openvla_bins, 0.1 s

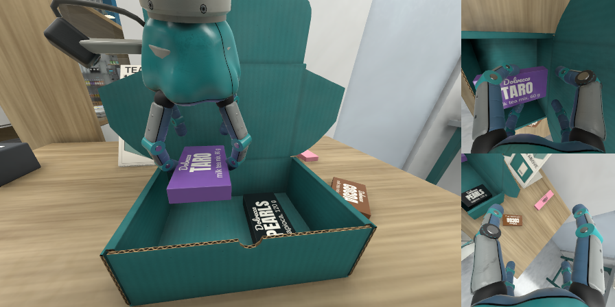R 319 -173 110, -22 41 89, 96 -6 27, 126, tips 0 -73 123, 72 0 123, 0 72 123, -72 0 123. L -37 -13 202, -5 68 73, -78 -49 40, 75, tips 0 43 123, 46 0 123, 0 -46 123, -43 0 123. Base. Head -4 24. Camera 211, 0 -91 -41

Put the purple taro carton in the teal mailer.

128 128 128 128 128 128 255 128 128 128 128 128 128 128 128 128 128 128 128 129 132 130 128 128 128 123 128 128 128 128 128 128 128 129 128 128 128 128 128 128 128 128 128
